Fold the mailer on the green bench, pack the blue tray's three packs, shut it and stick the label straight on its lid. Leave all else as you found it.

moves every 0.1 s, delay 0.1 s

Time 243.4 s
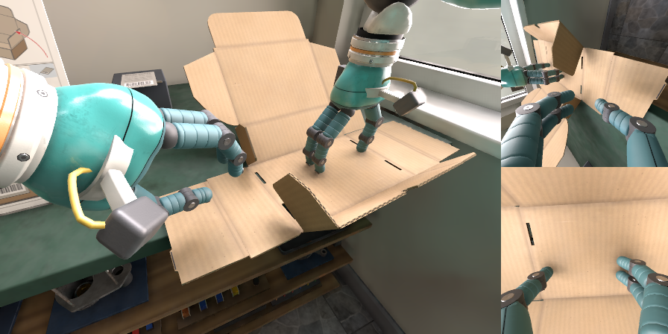C538 R542551329500600500411500455093t500445645i512555646m488555646e611486302 L492536297551567554439572468029t500524646i512478647m488477647e401508224 E473538

R507516515501501500500 L505501518499501500500 B487508506
R507516515501501500500i500498502 L505501517 B487507506
R506516513500501499500 L504501516500501500500 B488507505
R506516512500501499500 L504501514 B490506504
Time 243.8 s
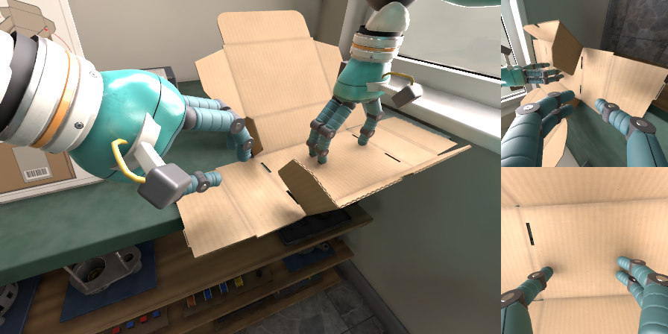C538 R545551335500600500410500456093t500445646i512555646m488555646e611486302 L494536304552567553439572468029t500524646i512478647m488477647e404507229 E473538

R505516510 L503501513500501500500 B492505503
R504516507501501500500i500497502 L503502510 B493504503
R503516505 L502501508 B495503502
R502516503
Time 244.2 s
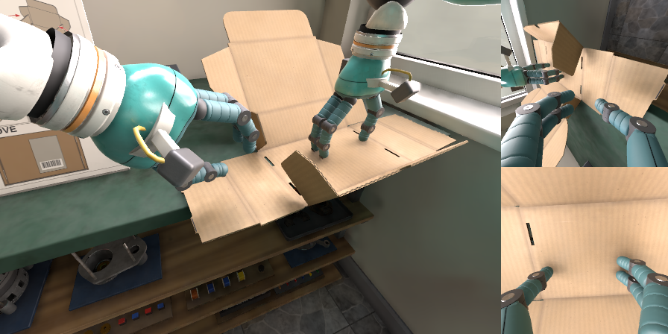C538 R547551339499600500410499457093t500445646i512555647m488555646e611485302 L495536308553567552438572469029t500524646i512478647m488477647e406506232 E473538

L500501503
hold
R501516500
hold
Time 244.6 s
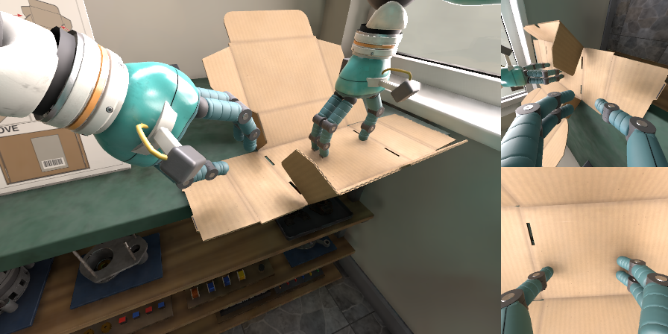C538 R547551339499600500410499457092t500445646i512555647m488555646e611485302 L495536309552567552438572469029t500524646i512478647m488477647e406506232 E473538

Ri500496502
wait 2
R500506502500500500500i500496501 L474501496500501500500
R498510501t500502500i500495501 L449501491500502500500
R486511496500501500500 L437500487500502500500
R473511491 L438501484499502500500
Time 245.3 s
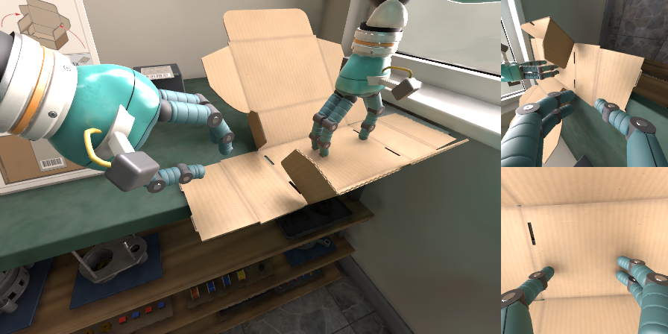C538 R547551339500600500410500457092t500446646i512555647m488555646e610485302 L485536306553567552438572470029t500524646i512478647m488477647e398503225 E473538

R466511488500502500500 L439503483499503500500
R465511486t500504501i500508502 L441502482500503498500
R465511485500502500500i500513501 L450504481504500492500
R465511485500502500500t500505501i500517501 L460507481509496485500
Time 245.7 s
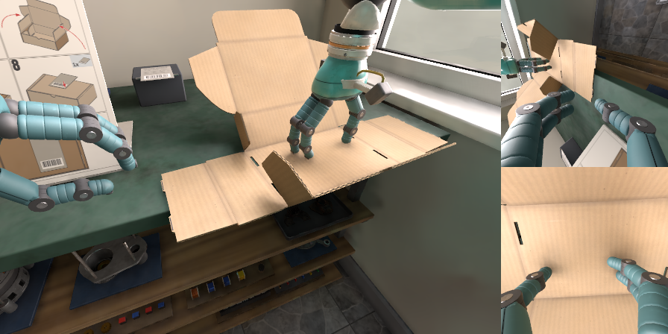C538 R535551335499600500409499459087t500443645i512540646m488555646e603489305 L458536299555567550437573472029t500524646i512478647m488477647e384492207 E473538

R467511485500502499500i500521501 L471513482512493481500
R468511486500502499500t500506501i500524500 L479517484513492479500
R469511486500502500500i500525499 L487522483514492478500
R469511486500502499500i500526498 L491525482515491478500
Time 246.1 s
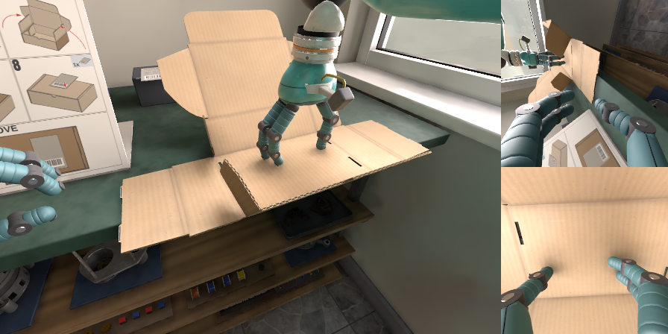C538 R522551331499600500408499461086t500445646i512543647m488555646e593494308 L445540291564542564460590481029t500524646i512478647m488477647e384500184 E473538

R475513488i500523497 L494521485512492483500
R486515493 L497510492506496492500
R495516496m500500501 L500502499502499498500
Rt500511501i500491502m500503502
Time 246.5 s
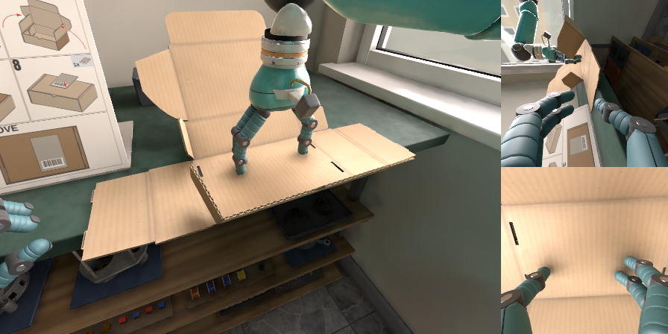C538 R513552328500600501407500462103t500440645i512568645m488552645e585497310 L442547285564516575484598493029t500524646i512478647m488477647e401521168 E473538

Rt500512501i500486502m500504502
Rt500511501i500495502m500503502
Rt500513502i500496502m500499502
Rt500518502i500492503m500494502 L502509500
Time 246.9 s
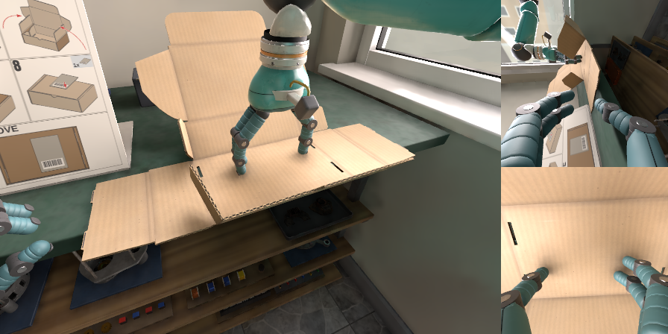C538 R513552328499600501407500462101t500438644i512562646m488551646e585497310 L442547285564516575484598493029t500524646i512478647m488477647e402522168 E473538

Rt500524501i500487502m500489501 L505524498
Rt500527501i500485503m500488501 L508535497
Rt500525501i500487502 L509538496
Rt500520501i500489502m500492501 L515530502
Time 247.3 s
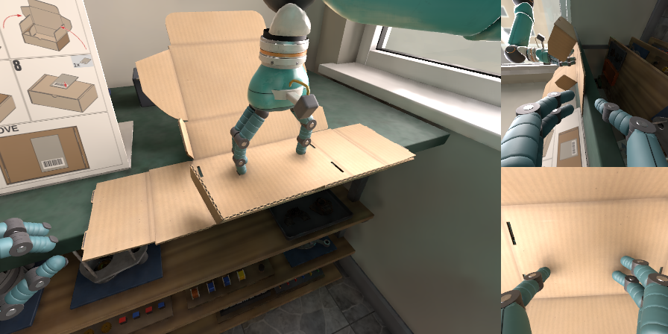C538 R512552327499600501407499462094t500443645i512560647m488548646e585497310 L444556284564515575484598493029t500524646i512478647m488477647e407527168 E473538

Rt500514501i500492502m500496501 L526516511e511510511
Rt500510501i500494501m500499501 L526497516499501502500t500503500i500497500m500498500e495499514
Rt500506501i500496501m500501501 L513478513497501505500
Rt500504501i500497501m500502501 L503466511495503509500t500505500i500493500m500495500
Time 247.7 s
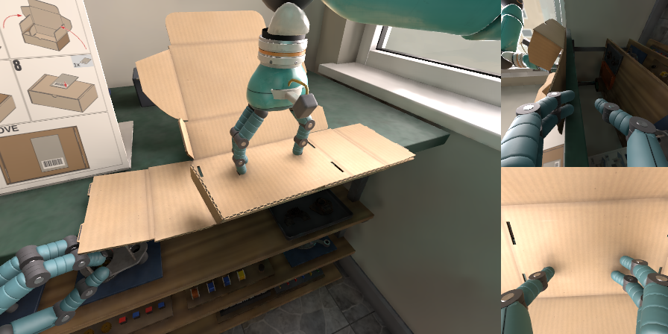C538 R512552327499600501407500462089t500447645i512560647m488547647e584497310 L453562287564516575483598493030t500524646i512477647m488477647e412531171 E473538

Rt500502500i500498500m500503500 L504463511493505511500
R501517499499501500500t500501501i500499500m500504500 L508465512492507512500i500493500
Rm500505500 L512468513492507511500
Rt500500501i500500501m500506500 L516471513492506511500e470445549
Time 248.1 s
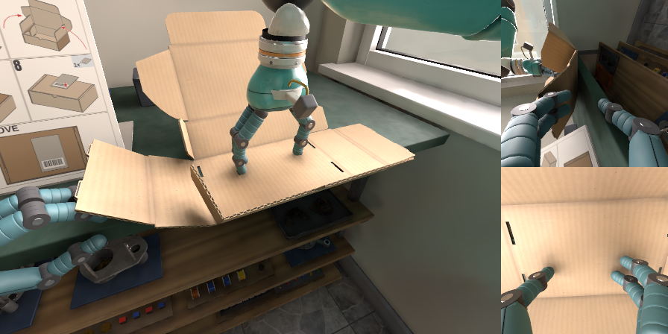C538 R512552327499600501407499462090t500446645i512559647m488547646e585497310 L456548291565532568467594487040t500529646i512472646m488472647e391512183 E473538

L519474514491506511500i500497500e485461545
Ri500501500 L521478515491506511500
L522482515491505510500i500499500
L524486514491505509500
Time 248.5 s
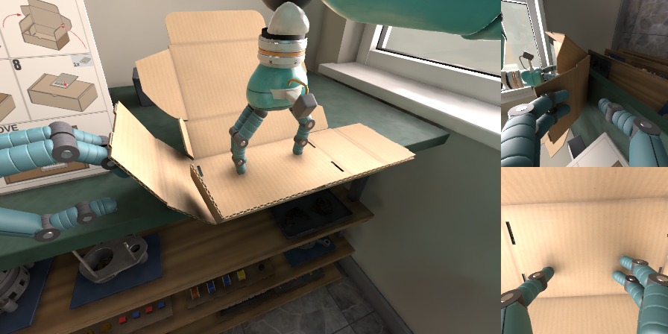C538 R512551327499600501407500462091t500446645i512559647m488550646e584497310 L464536296565550558451585481041t500529646i512469646m488472647e383494202 E473538

L525489514492504509500
Rt500499501 L526493514494503508500i500500501
L528498513496501507500i500501501
L528504513497500504500
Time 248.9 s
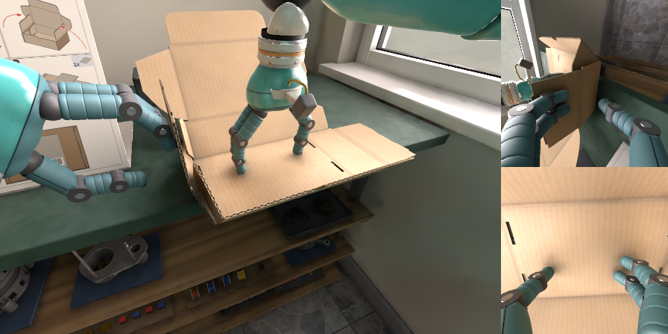C538 R512551327500600501407500462091t500446645i512560646m488550646e584497310 L474531301560564548439576475041t500529646i512470646m488472647e388491218 E473538

L528510514499500500500i500501500
R502517499 L516508509501500497500
L491497498
L468487488
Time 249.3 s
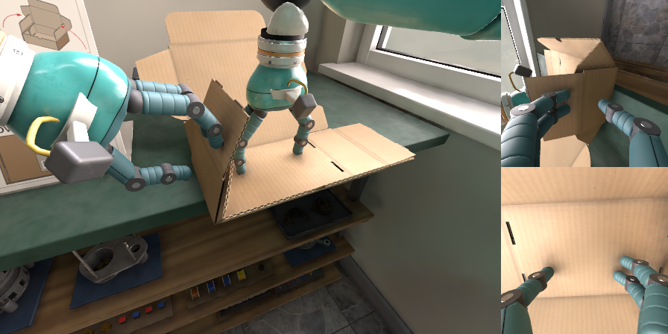C538 R512551327500600501407500462091t500446645i512560646m488550646e584497310 L485533305560566546438574474041t500529646i512471647m488472647e395495227 E473538

L456486483502498499500
L453489481503497499500
L454489482501498502500
L465482489497500508500t500503500i500497500m500497500
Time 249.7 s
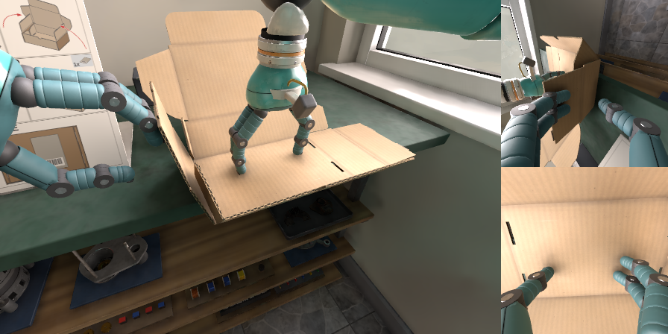C538 R512551327500600501407500462091t500446645i512560646m488550646e584497310 L468528298559563550440576475040t500529646i512472647m488472647e384488212 E473538

L486471500493501514500
L506467511489502518500t500505500i500495500m500495500e509462545
L521471521487503520500
L531480527486504520500
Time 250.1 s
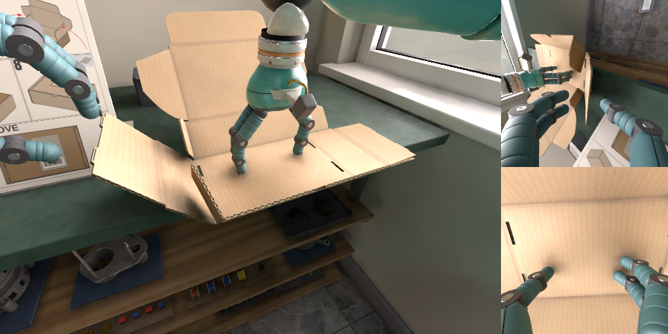C538 R512552327500600501407500462091t500446645i512559646m488550646e584497310 L460517296547577544427562470046t500532646i512469647m488469647e382474216 E473538

L539490529487503517500
L534495525490502513500
L518499514495501507500
hold
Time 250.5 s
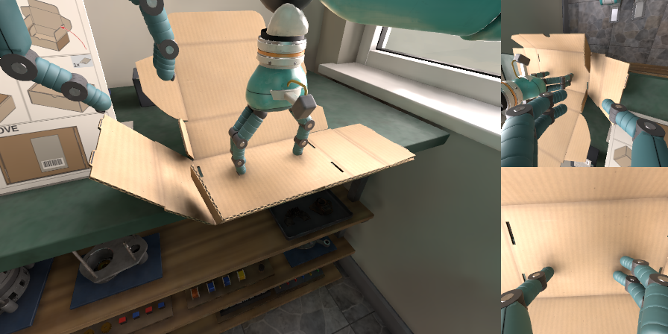C538 R512552327500600501407500462091t500446645i512560646m488550646e584497310 L474512305527592526414536464051t500534646i512467647m488467647e399464244 E473538

hold
L500501502
R502512499m500504501 Lt500503500i500497500m500497500
R502500499t500498501i500499501
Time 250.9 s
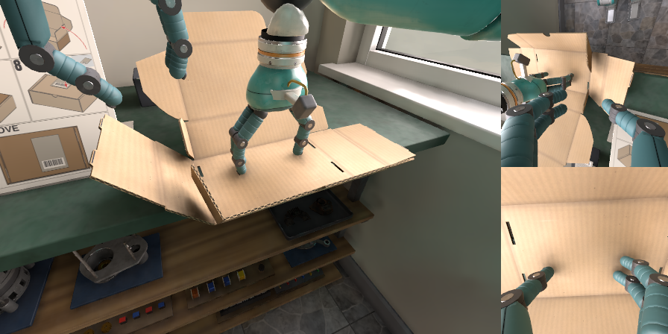C538 R512552327500600501407500462091t500446645i512560646m488550646e584497310 L476511306526593526413534464051t500534646i512467647m488467647e401463246 E473538

R501488498t500496500i500497500m500505500 L509502508499500501500
R500476499m500504500 L528505520497500504500t500501500
R510472503500500504500t500508500i500493500m500492500 L544514528494501508500
R530476511498501511500t500513500i500488500m500488500 L547525530492501510500
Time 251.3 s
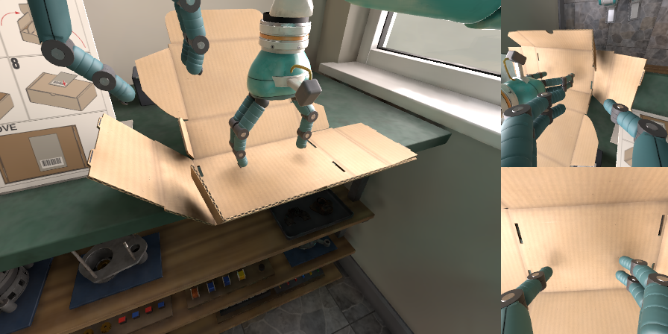C538 R513546327499600500407500463095t500443646i512557646m488555647e585494311 L481512310524594524412531464056t500537646i512464647m488464647e408463251 E473538

R547481515497501516500i500487500 L542536526492501511500e568505531
R554484516497500518500i500488500m500488500 L533547520493501511500e564512522
R555488514497500519500t500503500i500488500m500488500 L524554514494500510500e559520513
R555494514497501520500t500503500i500488500m500488500 L518559509495500509500e554527507
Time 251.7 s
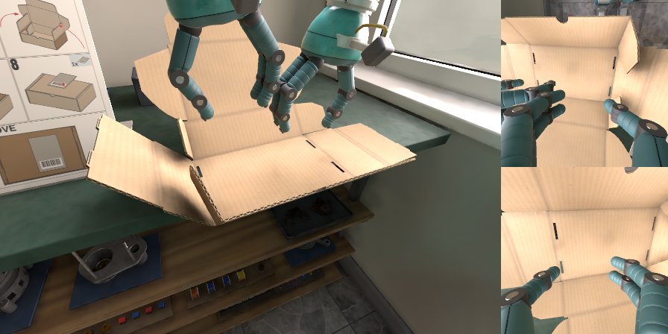C538 R529537332479598498409480464071t500456646i512545646m488543647e608486303 L498526321508599512408512463056t500537646i512464647m488464647e436465265 E473538

R557500513496502521500t500505500i500488500m500488500 L512553505497500507500
R559505509495502522500t500510500i500488500m500488500e538495457 L506540502498500504500
R559505506495502522500t500512500i500488500m500488500e528508459 L501525501
R559508502494502522500t500512500i500488500m500488500 L499521500
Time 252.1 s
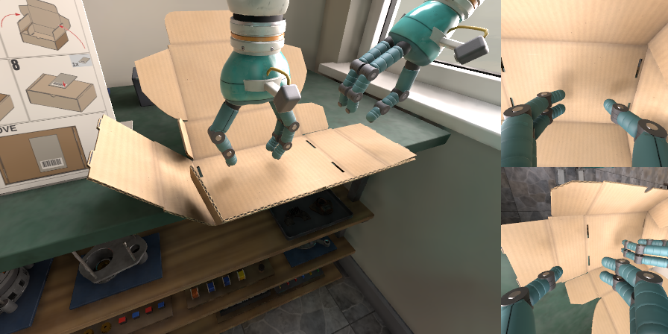C538 R551534337449586493420450467052t500461646i512531647m488528647e629479284 L503547323498600506408500462056t500537646i512464647m488464647e454475266 E473538

R553511491495502518500t500512500i500488500m500494500 L500515500
R540517472497501510500t500512500i500495500m500494500
R528518459t500512500i500495500m500496500
R522518454t500503499i500497499m500496499 L499511498i500498502
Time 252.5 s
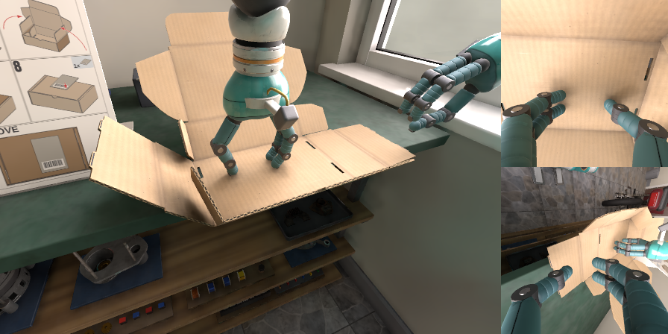C538 R572538332429569490435429473025t500476646i512518647m488518647e637486269 L503551324498600507408501462056t500538645i512465645m488464647e455477266 E473538

R514517453t500509496i500490497m500490497e514497460
R500515453t500503499i500499499m500498499e511496463
R482515460t500510497i500495498m500494498 Li500497502
R465516471t500514495i500492497m500491496
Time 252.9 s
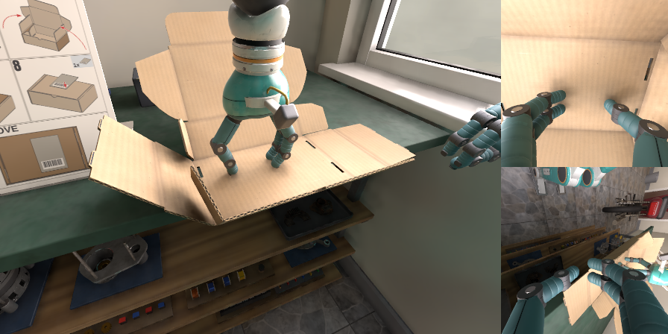C538 R578544312429569490435429473009t500485643i512512645m488511645e643485250 L503551324498600506408501462056t500538645i512465645m488464647e455477266 E473538

R464515483t500497501i500502501m500502501 Lt500499501i500497503
R480508494t500494504i500504503m500506503
Ri500506503m500508503 Li500496503
R500500501t500497502
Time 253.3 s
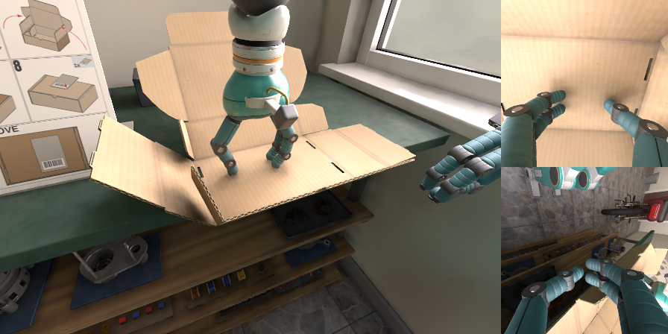C538 R566550303429570490435429473006t500488644i512512645m488510645e643488248 L504551324499600506408501462056t500537645i512465646m488464647e455477266 E473538

hold
R496500505
R490500512 Li500495503
R486496522e494501525
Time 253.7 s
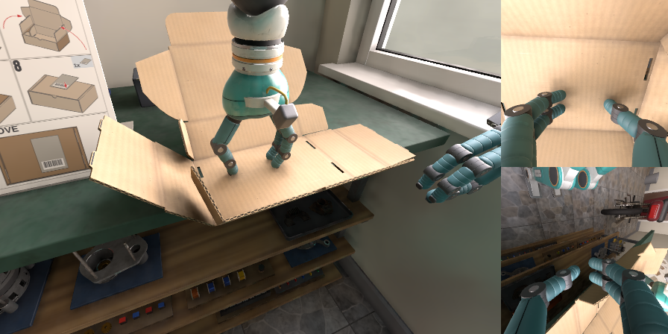C538 R565550304429569490435429473012t500485646i512514646m488514646e643488248 L503551324499600506408501462055t500537646i512465646m488464647e455477266 E473538

R487487534e492498533 Lt500499500
R484481538e489498537 Li500494502
R474481534e487500536
R465486523e486502532 Li500493502
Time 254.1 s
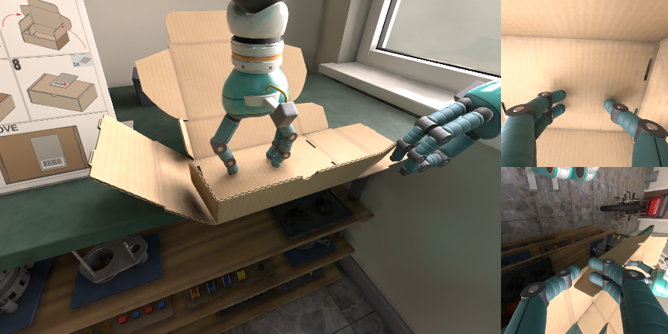C538 R559545316429570489435429473012t500485646i512514646m488514646e639488261 L503550324499600507408502462055t500537646i512465647m488464647e455477266 E473538

R460492512m500502501e486505527
R461497502e488506520
R466503492e491507512 Li500493502
R472507485500500501500e494507505
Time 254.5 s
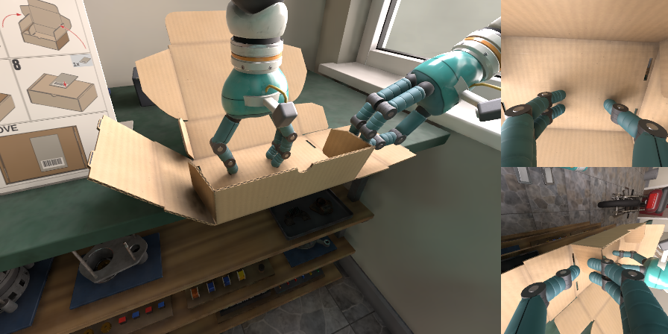C538 R544541322429570489434430473011t500485646i512512645m488514647e634490273 L503550324499600506408502462055t500537645i512465646m488464647e454477266 E473538

R479510481i500504501 Li500492502
R487510482
R493509486i500503501
R501503502
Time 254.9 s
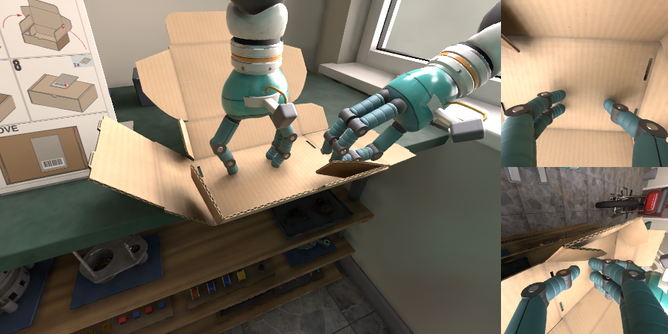C538 R535544314429570490435429473012t500485646i512514646m488515647e632493273 L503550324499600506408502462055t500537645i512465646m488464647e455477266 E473538

R511493529i500502501 Li500492502
R523487546i500501501
R536490544i500499500 Lt500501500i500492502
R541495540500500499500
